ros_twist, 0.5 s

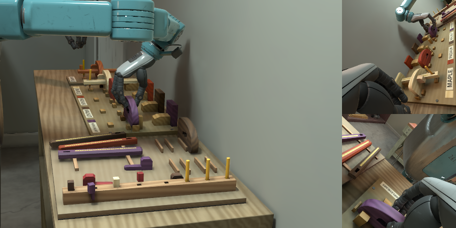R 406 -320 73, 1 0 -100, -86 52 -1, 13, tips 15 32 124, 23 59 125, 6 60 125. L 598 180 144, 7 -25 -96, -25 93 -26, 5, tips 15 -37 124, 21 -56 125, 4 -57 125. Base. Camera -463 -1272 424, 71 65 -28, 69 -73 4

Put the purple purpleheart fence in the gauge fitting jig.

right_twist: {linear: {x: 0.001, y: 0.000, z: -0.015}, angular: {x: 0.00, y: 0.00, z: 0.00}}
right_gripper: {position: 0.012}
right_thumb: {thumb_x: -0.004, thumb_y: -0.028, thumb_z: 0.009}
right_index: {index_x: 0.003, index_y: 0.016, index_z: 0.005}
right_middle: {middle_x: 0.002, middle_y: 0.010, middle_z: 0.006}
left_twist: {linear: {x: 0.000, y: 0.000, z: 0.000}, angular: {x: 0.00, y: 0.00, z: 0.00}}
left_gripper: {position: 0.005}
left_thumb: {thumb_x: 0.000, thumb_y: 0.000, thumb_z: 0.000}
left_index: {index_x: 0.000, index_y: 0.000, index_z: 0.000}
left_middle: {middle_x: 0.000, middle_y: 0.000, middle_z: 0.000}
cmd_vel: {linear: {x: 0.000, y: 0.000}, angular: {z: 0.000}}
